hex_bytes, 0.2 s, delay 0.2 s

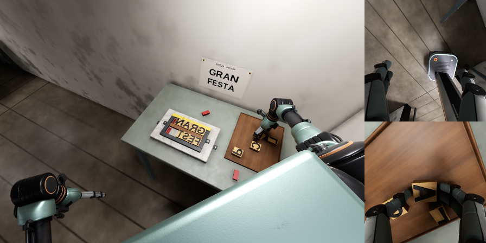R 448 779 475, 0 100 0, 85 0 53, 57, tips 0 -38 145, 12 36 146, -12 36 146. L -382 674 97, 0 100 0, 91 0 40, 126, tips 0 75 145, 12 -74 147, -12 -74 147. Base. Camera 1676, 0 81 58, 100 0 0

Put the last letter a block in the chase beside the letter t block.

8008078138008008008C1800800800800800800800800800800800800800800800000800800800800800800800800800800800800
